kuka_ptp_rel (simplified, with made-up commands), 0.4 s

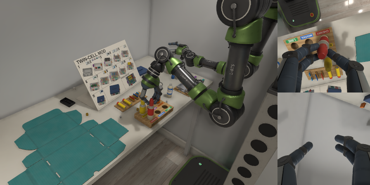R joints 2 -2 87 -114 -36 4, 669 -285 998, 99 5 -9, -8 93 -36, 50, tips 0 -34 146, 12 33 147, -12 34 147. L joints -3 -14 130 -37 -102 -121, 362 268 953, -6 -3 -100, 34 94 -5, 11, tips 0 14 144, 12 -18 146, -12 -11 145. Torso joints 697. Base. Camera -121 891 1545, 55 -61 -57, -73 -69 3

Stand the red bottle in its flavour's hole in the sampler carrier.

R: GRIP(50.4)
L: PTP_REL {A1 0.10, A2 -0.79, A3 -2.13, A4 0.35, A5 2.40, A6 1.70}
L: GRIP(0.0)
